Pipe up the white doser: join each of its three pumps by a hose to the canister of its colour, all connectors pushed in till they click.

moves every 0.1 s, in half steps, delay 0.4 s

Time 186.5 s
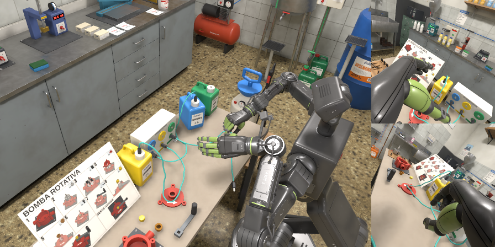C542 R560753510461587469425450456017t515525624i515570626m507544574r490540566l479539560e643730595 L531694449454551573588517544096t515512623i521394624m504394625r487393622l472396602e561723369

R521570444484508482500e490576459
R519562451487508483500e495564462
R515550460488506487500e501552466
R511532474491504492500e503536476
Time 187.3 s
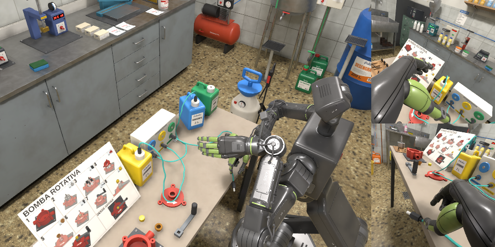C542 R569783484481584450409466478017t515525624i515570626m507544574r490540566l479539560e636764580 L531694449454551573588517544096t515512623i521394624m504394625r487393622l472396602e561723369

R500512494t500501500i500498499
R500528485499500502500
R499534482
R495532483501500502500t500501500i500499500
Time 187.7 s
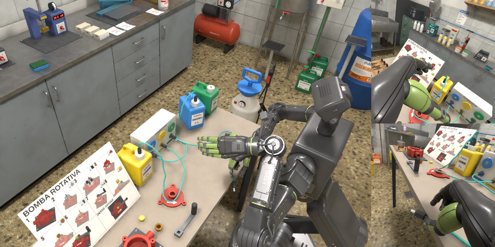C542 R569785482482584449408467479017t515525624i515570626m507544574r490540566l479539560e637766579 L531694449454551573588517544096t515512623i521394624m504394625r487393622l472396602e561723369

R495526483501500502500
R497520488
R500510494
hold
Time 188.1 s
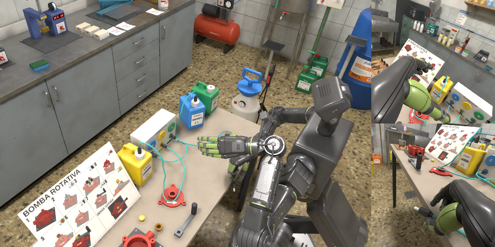C542 R569791479481584449408466479015t515526624i515568625m507544574r490540566l479539560e637770576 L531694449454551573588517544096t515512623i521394624m504394625r487393622l472396602e561723369

hold
Rt500504500i500496500
hold
Rt500504500i500496500
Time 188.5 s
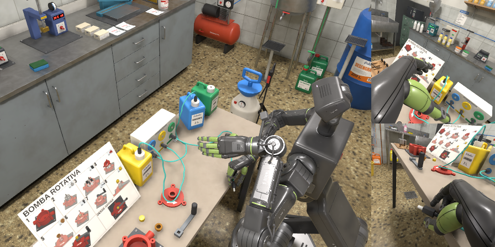C542 R568794477480583449409465479015t515526624i515568625m507544574r490540566l479539560e637773573 L531694449454551573588517544096t515512623i521394624m504394625r487393622l472396602e561723369

Rt500504500i500495500
Rt500504500i500494500
Rt500504500i500494500
Rt500504500i501492499
Rt500504500i501490499
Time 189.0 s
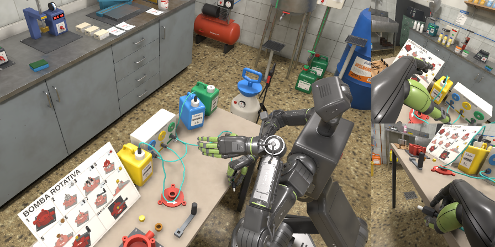C542 R567794477479583449409465479011t515529624i515567626m507544574r490540566l479539560e637774572 L531694449454551573588517544096t515512623i521394624m504394625r487393622l472396602e561723369

Rt500499500
Rt500502499i501493498
Rt501507498i502489497m500500499r500501499l500501499
Rt501512496i502485495m500500497r500500497l501500497
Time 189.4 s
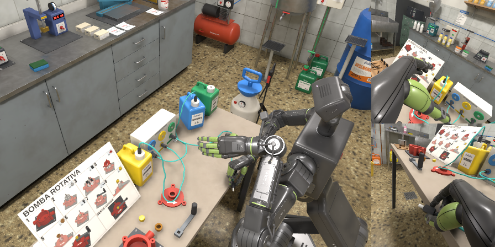C542 R567794477479583449409464479006t515534624i515565627m507544574r490540566l479539560e637774572 L531694449454551573588517544096t515512623i521394624m504394625r487393622l472396602e561723369

Rl501501497
Rt500508498i501491497m500500497r500500497
Rt500504499i501494498m500500497r500500497l500500498
Rt501505499m500500497r500500497l500500498
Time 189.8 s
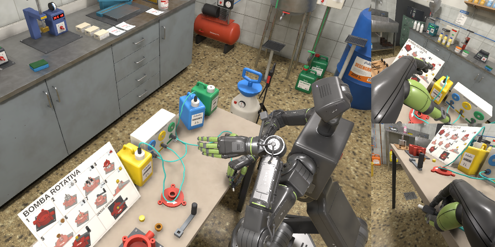C542 R567794477479583449409465479004t515534624i515563626m507544574r490540566l478539559e637774572 L531694449454551573588517544096t515512623i521394624m504394625r487393622l472396602e561723369

Rm500500497r500501498
Rt501508498i501492498l500501499
Rt502512496i502488496m500500498r500501499l500501499
Rt502514496i502486496m500500497r500501498l500501498
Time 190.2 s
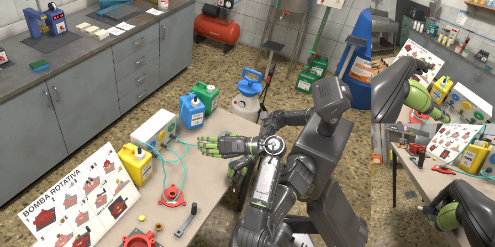C542 R568795477480584449409465479003t515534624i515562626m507544571r490540563l479540557e637774572 L531694449454551573588517544096t515512623i521394624m504394625r487393622l472396602e561723369

Rr500501497
R501494502m500500497l500501498
R500476508m500501498r499501498l500501498
R499456517501498502500
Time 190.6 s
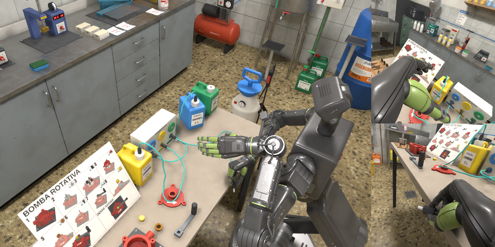C542 R568795477480584449408466479004t515534624i515562626m507544567r490541560l479540554e637774572 L531694449454551573588517544096t515512623i521394624m504394625r487393622l472396602e561723369

R500438537506496505500
R505428559510494507500e496422557
R511434580518490511500t502515495i503484495m500500499r500501499
R516446591521488515500
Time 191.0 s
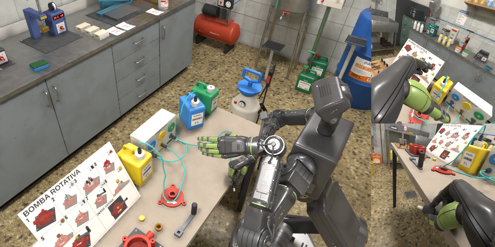C542 R568794477480584449408466479003t515535624i515562626m507544564r490542557l478541552e637773573 L531694449454551573588517544096t515512623i521394624m504394625r487393622l472396602e561723369

R518452597523488514500
R516454597523486514500
R516452597523486516500
R518454597523486516500t502518493i502482493e578394538
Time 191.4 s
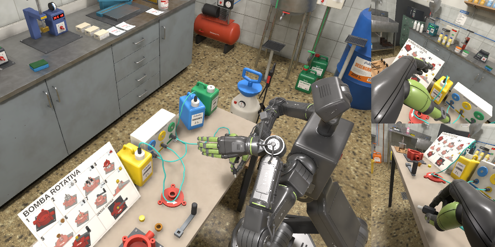C542 R568779489478586455412462472003t515535624i515562626m507545563r490543556l478542551e638757585 L531694449454551573588517544096t515512623i521394624m504394625r487393622l472396602e561723369

R516454597523486514500t502513495i502486495e579398527
R513452600523486514500t502516494i502483494
R511452601525486516500t502519493i503481493
R506454600526488517500t502516494i502483494
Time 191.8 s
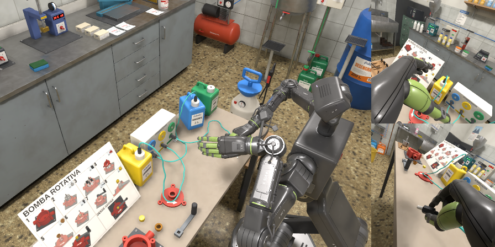C542 R572769511471590468420459456003t515535624i516561626m507545563r490543556l478542551e652736597 L531694449454551573588517544096t515512623i521394624m504394625r487393622l472396602e561723369

R505454596526486517500t502514495i503486495
R503454597525484516500t501513496i502486496
R499454596526484517500
R495456597526484517500
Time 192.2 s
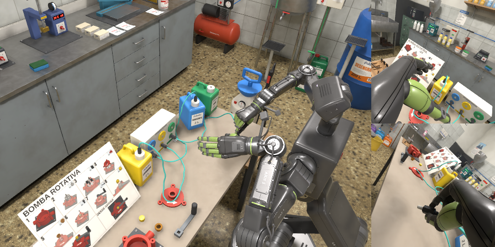C542 R575759533463591482430460441003t516535624i515561626m507545563r490543556l478542551e670718601 L531694449454551573588517544096t515512623i521394624m504394625r487393622l472396602e560723370

R491456598528484517500
R489456597528484519500
R489458597528484519500
R489458599528484519500e492496500
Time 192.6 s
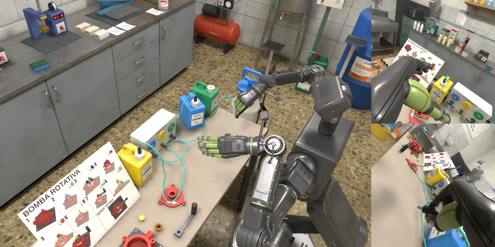C542 R575748555453588494442464427003t516535624i515562626m507545563r490543556l478542551e681719601 L531694449454551573588517544096t515512623i521394624m504394625r487393622l472396602e560723370

R485460598528484519500e484488501
R476464597528486519500e465490502
R455478588528486517500
R438494579525486516500
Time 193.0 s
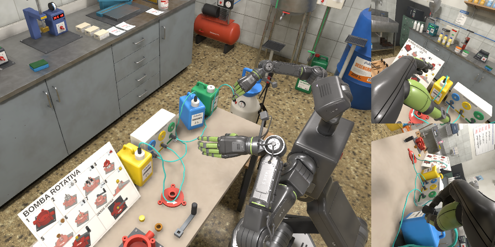C542 R573739577442581506456474414003t516535624i515562626m507545562r490543556l478542551e682720600 L531694449454551573588517544096t515512623i521394624m504394625r487393622l472396602e560723370

R425508564523490514500t502516495i503483494
R421518550518492511500t502519493i503480492
R431516535515494510500t502521492i504478491e426504488
R449512525510496507500t502519493i503481493e446500487
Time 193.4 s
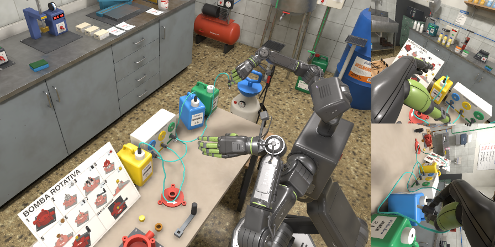C542 R567731599430570514469487406003t516535624i515562626m507545562r490543556l478542551e674719601 L532694449454551573588517544096t515512623i521394624m504394625r487393622l472396602e561723369

R475504514506498505500t503521492i504478492e471500492
R495500504t501514495i502486495e493498498
R502498501502502501500t501513496
hold
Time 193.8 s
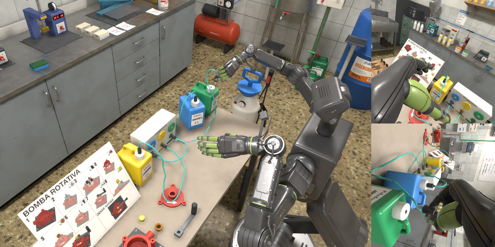C542 R551734610423562517477498403003t516535624i515561626m507545562r490543556l478542551e656720599 L531694449454551573588517544096t515512623i521394624m504394625r487393622l472396602e561723369

hold
hold
hold
R504498499
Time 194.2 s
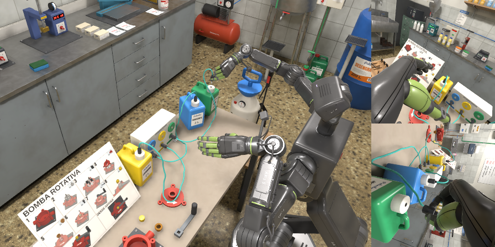C542 R547735612422560518478500402003t516535624i515562626m507545562r490543556l478542551e652720598 L531694449454551573588517544096t515512623i521394624m504394625r487393622l472396602e560723370

hold
R504498499
hold
hold
R501508498506500500500
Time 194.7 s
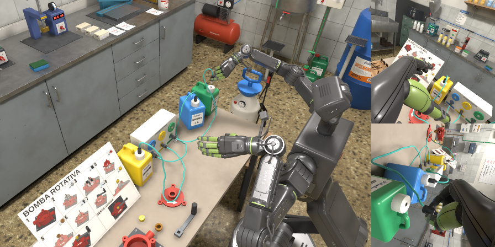C542 R547735612422560518478501403003t515535624i515561626m507545562r490543556l478542551e653720599 L531694449454551573588517544096t515512623i521394624m504394625r487393622l472396602e560723370

R499520498511500501500
R500522500511500501500
R502516499510500499500
R501506498
R502500499
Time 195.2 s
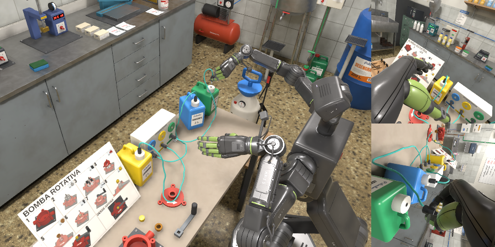C542 R547736612422560519478502403003t515535624i515561626m507545562r490543556l478542551e653720599 L531694449454551573588517544096t515512623i521394624m504394625r487393622l472396602e560723370

hold
hold
hold
R502502499t502514495i502487496
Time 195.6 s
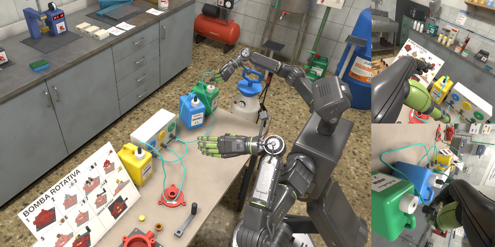C542 R547740612422559523478509403003t515535624i515561626m507545562r490543556l478542551e654721599 L531694449454551573588517544096t515512623i521394624m504394625r487393622l472396602e560723370

R502506499
R502508499
R502508499
R502510499
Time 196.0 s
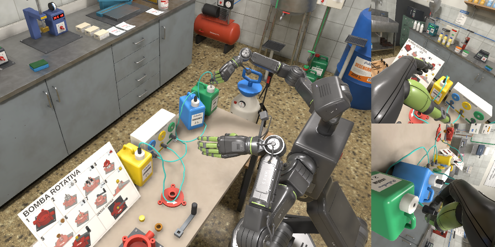C542 R547740612422559523478509403003t515535624i515561626m507545562r490543556l478542551e654721599 L531694449454551573588517544096t515512623i521394624m504394625r487393622l472396602e560723370

R502510499
R502512499
R502512501
R503514503t504516494i503483494
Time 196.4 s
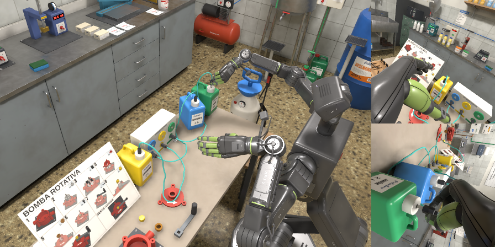C542 R547742612422559523478509403003t516535624i515562626m507545562r490543556l478542551e654722599 L531694449454551573588517544096t515512623i521394624m504394625r487393622l472396602e560723370

R501518504t504519493i503480493
R501520504t505521492i504478492
R501520504t506523491i505475490
R501514504t506526489i505473488
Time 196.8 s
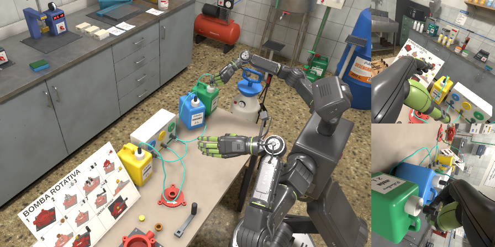C542 R547743612422558523478509403003t514536624i515562626m507545562r490543556l478542551e655724599 L531694449454551573588517544096t515512623i521394624m504394625r487393622l472396602e560723370

Rt506527488i505472487
hold
hold
hold
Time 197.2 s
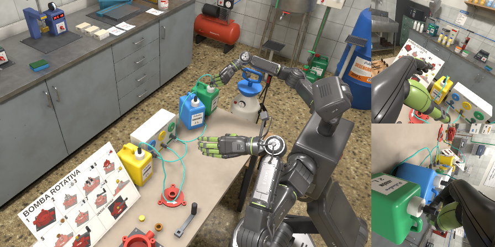C542 R547745612422558523478509403002t514536624i515562626m507545562r490543556l478542551e655725599 L531694449454551573588517544096t515512623i521394624m504394625r487393622l472396602e560723370

R501508502t503514495i501485495
R499502498t499500500i499500500
R499500498499500498500t500498500i500502500
R499498498496500499500t500496500i500504500
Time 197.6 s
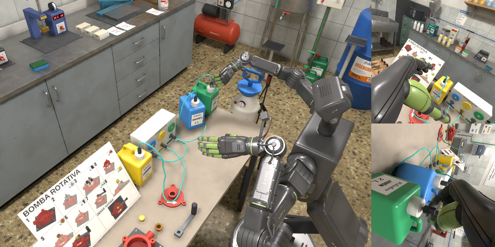C542 R547745612422558523478509403002t514537623i517562626m507545562r490543556l478542551e655725599 L531694449454551573588517544096t515512623i521394624m504394625r487393622l472396602e560723370

R498490501486500502500t501494500i500505500m500500502r500499502l500499501
R499480502478500504500t501493500i499504499m500499506r500500504l500500503
R499476502473500508500i499502499r500499504l500499504
R499478502473500508500i499500500m499500506r500498506l501497504
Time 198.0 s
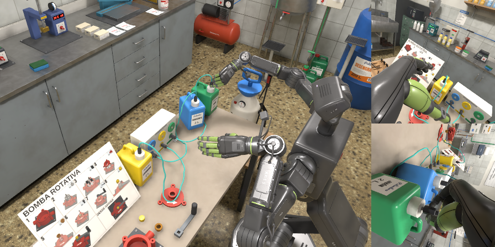C542 R547745612422559523478508403006t514534624i516564626m507545562r490543556l478542551e655724599 L531694449454551573588517544096t515512623i521394624m504394625r487393622l472396602e560723370

R501488502484500503500m499500506r500498505l501498505
Ri500499500r500499504
Rm500499504
R502496499r500500502l500500502
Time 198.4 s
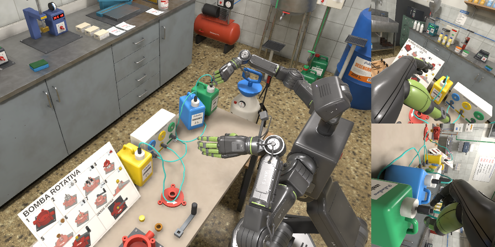C542 R546741612420558513478491403014t515527624i515568625m507544568r490542560l478541554e653726599 L531694449454551573588517544096t515512623i521394624m504394625r487393622l472396602e560723370

Re502490501
R502498499t500500501
hold
R502498499
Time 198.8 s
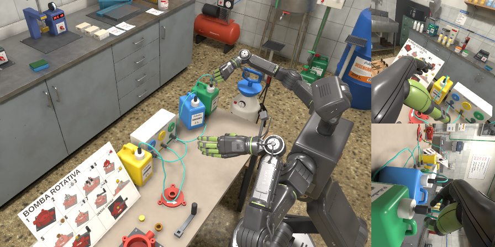C542 R546741612420559510478486403014t515527624i515567625m506543574r490541565l478539559e651727598 L531694449454551573588517544096t515512623i521394624m504394625r487393622l472396602e560723369

Rt501505500i500495500
Rt501506500
Rt500506500i500495500
Rt500505500i500495500
Rt500505500i500495500
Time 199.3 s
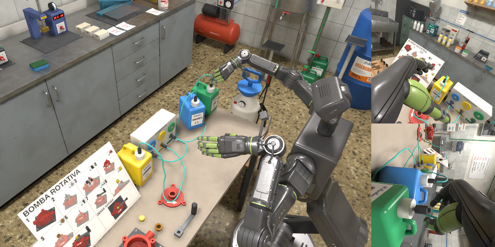C542 R546740612420559510478486403014t514526625i515567625m506543574r490541566l478539560e651725598 L531694449454551573588517544096t515512623i521394624m504394625r487393622l472396602e561723369

Rt500505500i500495500
Rt500503500i501495500
Rt501504499i501496499
Rt501510496i501491496m500500498r500500498l501500498
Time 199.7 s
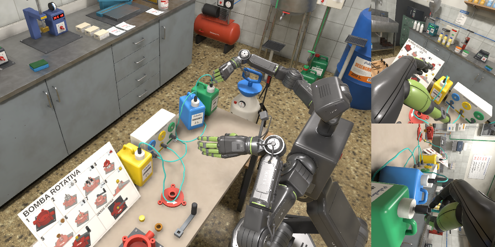C542 R546741612420559510478486403004t515533625i516561626m506543574r490541566l478539560e651725598 L531694449454551573588517544096t515512623i521394624m504394625r487393622l472396602e561723369

Rt502516494i502486494m500500497r500500497
R502506501t502518493i503483493m500500497l501501497
R502516506m500500497r500500497l501501497
R500526508t503517494i503483493m500500497r500500497
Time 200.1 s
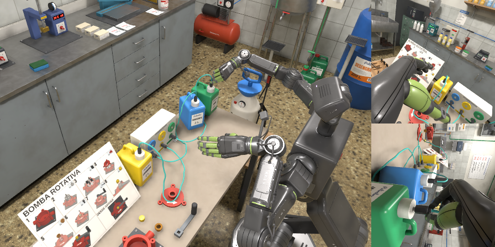C542 R546740612420558510478486403000t515535625i516558626m506543574r490541566l478539560e651725598 L531694449454551573588517544096t515512623i521394624m504394625r487393622l472396602e561723369

R500534506i503482493m500500497l500500498
R500538508m500500497r500500497l500500498
R500540513m500500497l500500498
R500540515
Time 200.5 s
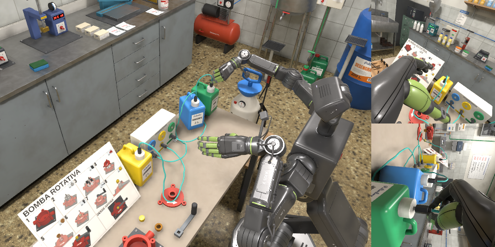C542 R545741613419558510478486403000t513540623i516556625m506543571r490541563l479540557e651726598 L531694449454551573588517544096t515512623i521394624m504394625r487393622l472396602e561723369

R503540516m500500497r500501497l500501498
R504540513
R505538509
Rm500501498r500501499l500501499
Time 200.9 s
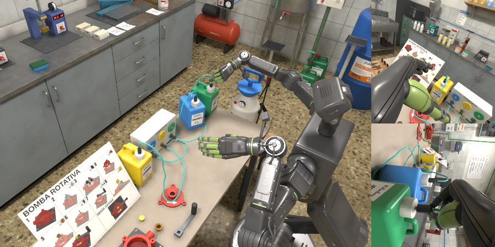C542 R545742613418556510478485403000t511542622i516558625m506544568r490540559l479540554e650727598 L532694448454551573588517544096t515512623i521394624m504394625r487393622l472396602e561723369

R502532506
R500532506
hold
hold
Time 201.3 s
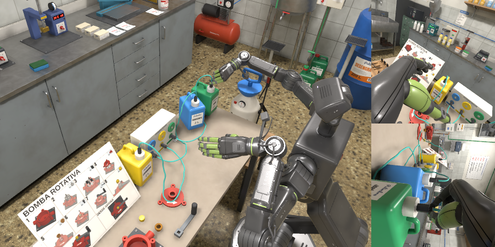C542 R545743613418556510478485404000t512542622i516558626m506544565r490541557l478541552e651728598 L532694448454551573588517544096t515512623i521394624m504394625r487393622l472396602e561723369

R502510501m500500499r499501499
R505494494t504506498i502487495m500500502r500500501l501499501
R505492494t503493501i500501499m500500504r500499504l501498505
Rt502485501i499511500m500499510r500499506l500499505
